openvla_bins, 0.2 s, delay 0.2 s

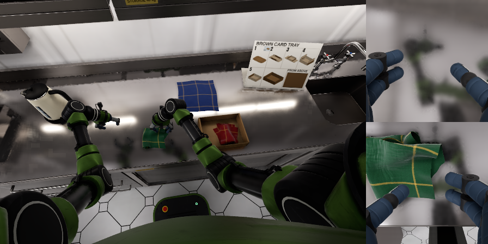R -117 46 928, -7 49 87, 99 -8 12, 44, tips 0 -31 145, 12 30 146, -12 30 146. L -409 16 932, -3 33 94, 98 -16 9, 57, tips 0 38 145, 12 -37 146, -12 -36 146. Base. Camera 927, 0 -48 -88

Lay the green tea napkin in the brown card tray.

116 131 128 128 131 127 94 128 127 128 128 129 128 128 129 128 128 128 128 128 128 128 117 128 128 128 128 128 128 128 128 128 128 128 128
